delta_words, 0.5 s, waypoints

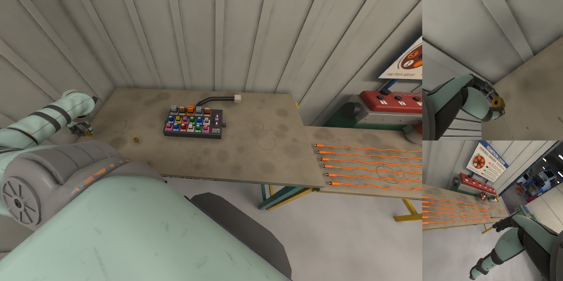R 588 201 -56, 0 100 0, 87 0 50, 81, tips 13 -10 103, 18 89 104, 3 90 105. L -584 511 398, -1 100 0, 98 1 18, 19, tips 13 -22 105, 18 -54 105, 4 -53 105. Base. Camera 600, -1 83 56, 100 2 0

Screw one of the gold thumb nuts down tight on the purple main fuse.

R away 1 tipaway 0 L right 125 up 8 away 17 cw 22 tipright 1 close 15t501485496i499509497m500503498 B500500500
